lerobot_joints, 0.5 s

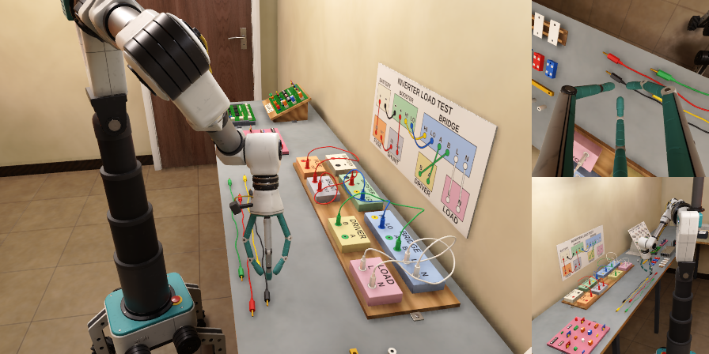R joints 43 89 -99 124 45 -65 -10, 230 -537 53, -13 -28 -95, 41 86 -31, 26, tips 0 -19 199, 17 10 199, -17 9 199. Torso joints 525. Base. Camera -107 -1194 703, 40 79 -47, 89 -46 -2
{"j1.pos": 42.9, "j2.pos": 89.5, "j3.pos": -99.1, "j4.pos": 124.3, "j5.pos": 44.6, "j6.pos": -65.0, "j7.pos": -10.5, "grip.pos": 15, "thumb_x.pos": 0.0, "thumb_y.pos": -19.2, "thumb_z.pos": 199.1, "index_x.pos": 17.2, "index_y.pos": 9.8, "index_z.pos": 199.4, "middle_x.pos": -16.8, "middle_y.pos": 9.4, "middle_z.pos": 199.1, "t1.pos": 525.4, "forward.pos": 0.0, "left.pos": 0.0, "turn_left.pos": 0.0}

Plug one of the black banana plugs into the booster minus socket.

{"j1.pos": 41.9, "j2.pos": 88.7, "j3.pos": -99.9, "j4.pos": 123.8, "j5.pos": 43.1, "j6.pos": -64.0, "j7.pos": -9.1, "grip.pos": 15, "thumb_x.pos": 0.0, "thumb_y.pos": -19.2, "thumb_z.pos": 199.1, "index_x.pos": 17.4, "index_y.pos": 10.0, "index_z.pos": 199.4, "middle_x.pos": -17.0, "middle_y.pos": 9.4, "middle_z.pos": 199.0, "t1.pos": 525.4, "forward.pos": 0.1, "left.pos": 0.1, "turn_left.pos": 0.0}
